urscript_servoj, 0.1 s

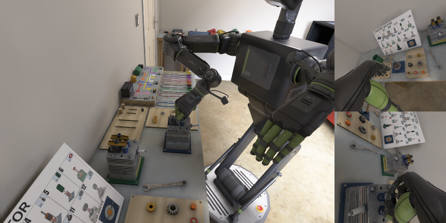R joints 91 23 -105 125 42 -92 79, 421 -59 143, 14 -34 -93, 94 34 2, 7, tips 17 31 108, 19 62 109, 6 45 63, -10 43 56, -22 42 51. L joints 54 71 -15 123 76 -102 37, 405 344 339, 0 0 -100, -100 0 0, 96, tips 15 12 123, 21 -106 124, 4 -106 125, -13 -107 122, -28 -104 102. Torso joints 445. Base. Camera 780 530 652, -36 -74 -56, -90 43 2
servoj([1.5927, 0.4041, -1.8368, 2.1798, 0.7317, -1.6142, 1.3870]) # right
rq_move(236) # right
set_thumb([0.017, 0.031, 0.108]) # right
set_index([0.019, 0.062, 0.109]) # right
set_middle([0.006, 0.045, 0.063]) # right
set_ring([-0.010, 0.043, 0.056]) # right
set_little([-0.022, 0.042, 0.051]) # right
servoj([0.9422, 1.2356, -0.2676, 2.1542, 1.3244, -1.7811, 0.6525]) # left
rq_move(0) # left
set_thumb([0.015, 0.012, 0.123]) # left
set_index([0.021, -0.106, 0.124]) # left
set_middle([0.004, -0.106, 0.125]) # left
set_ring([-0.013, -0.107, 0.122]) # left
set_little([-0.028, -0.104, 0.102]) # left
set_torso([0.445])
set_base([0.000, 0.000, 0.0000])

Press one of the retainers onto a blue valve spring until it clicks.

servoj([1.5935, 0.4031, -1.8354, 2.1796, 0.7346, -1.6152, 1.3869]) # right
rq_move(215) # right
set_thumb([0.016, 0.024, 0.108]) # right
set_index([0.017, 0.069, 0.109]) # right
set_middle([0.006, 0.044, 0.064]) # right
set_ring([-0.010, 0.043, 0.057]) # right
servoj([0.9421, 1.2349, -0.2686, 2.1534, 1.3232, -1.7807, 0.6521]) # left
set_base([0.000, 0.000, 0.0002])
